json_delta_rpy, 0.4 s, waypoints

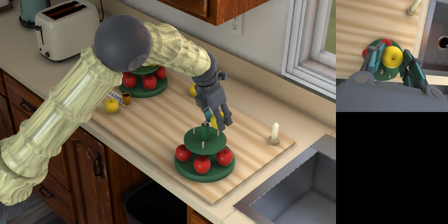R 737 -477 1090, 28 -12 -95, -38 -93 0, 48. Camera -479 -1105 2112, 67 45 -59, 55 -84 -2

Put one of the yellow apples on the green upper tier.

{"arm": {"position": {"x": 1.8, "y": 0.0, "z": -17.8}, "grip": 0.35}}
